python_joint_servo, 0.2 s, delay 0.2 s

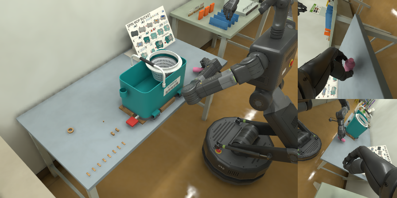R joints 114 69 -90 91 -52 87 120, 453 -324 986, 0 0 -100, 6 100 0, 0, tips 16 43 124, 24 52 125, 6 49 125, -10 42 60, -21 40 55. L joints 58 40 -84 129 9 -58 15, 420 28 747, 58 7 -81, -28 95 -12, 19, tips 15 -22 124, 15 -68 125, 7 -45 63, -10 -41 57, -22 -42 51. Torso joints 194. Base. Camera -223 1315 1848, 47 -53 -71, -75 -66 0
right.servo_j([1.989, 1.200, -1.562, 1.583, -0.900, 1.523, 2.087])
right.gripper.move(0.000)
right.move_thumb(0.016, 0.043, 0.124)
right.move_index(0.024, 0.052, 0.125)
right.move_middle(0.006, 0.049, 0.125)
right.move_ring(-0.010, 0.042, 0.060)
right.move_little(-0.021, 0.040, 0.055)
left.servo_j([1.014, 0.705, -1.465, 2.258, 0.155, -1.014, 0.259])
left.gripper.move(0.019)
left.move_thumb(0.015, -0.022, 0.124)
left.move_index(0.015, -0.068, 0.125)
left.move_middle(0.007, -0.045, 0.063)
left.move_ring(-0.010, -0.041, 0.057)
left.move_little(-0.022, -0.042, 0.051)
torso.move(0.194)
base.move(0.000, 0.000, 0.000)

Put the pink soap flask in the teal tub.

right.servo_j([1.988, 1.200, -1.563, 1.583, -0.900, 1.522, 2.086])
right.move_thumb(0.016, 0.045, 0.123)
right.move_index(0.024, 0.049, 0.125)
left.servo_j([0.970, 0.725, -1.361, 2.262, 0.236, -1.003, 0.471])
left.gripper.move(0.004)
left.move_thumb(0.016, -0.035, 0.121)
left.move_index(0.017, -0.056, 0.122)
left.move_middle(0.007, -0.045, 0.062)
left.move_ring(-0.010, -0.043, 0.056)
left.move_little(-0.021, -0.042, 0.051)
